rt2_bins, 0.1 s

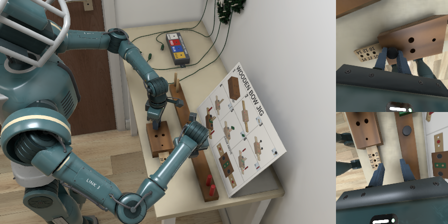R 506 -145 113, 0 35 -94, 100 0 0, 40. L 435 48 58, -1 0 -100, -50 -87 0, 25. Base. Camera 245 -873 1185, 16 65 -75, 98 -21 3

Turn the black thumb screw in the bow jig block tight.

0 128 128 128 128 128 128 163 128 128 128 128 128 92 255 128 128 128
